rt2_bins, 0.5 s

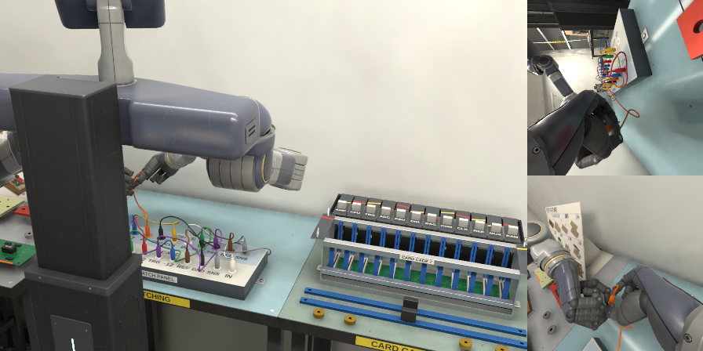R 481 252 128, -42 64 -64, 89 43 -16, 12, tips 15 27 125, 15 65 125, 6 43 74, -10 40 66, -21 39 60. L 472 258 99, 48 -62 -61, 79 61 0, 0, tips 18 -37 106, 19 -51 107, 7 -45 63, -10 -43 56, -22 -42 51. Base. Camera -829 -551 787, 88 28 -39, 31 -95 1

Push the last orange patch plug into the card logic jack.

0 128 128 128 128 128 128 248 127 134 128 128 123 128 128 128 128 128 128 128 128 128 128 128 128 128 128 128 128 255 128 128 128 128 128 128 128 128 128 128 128 128 128 128 128 128 128 128
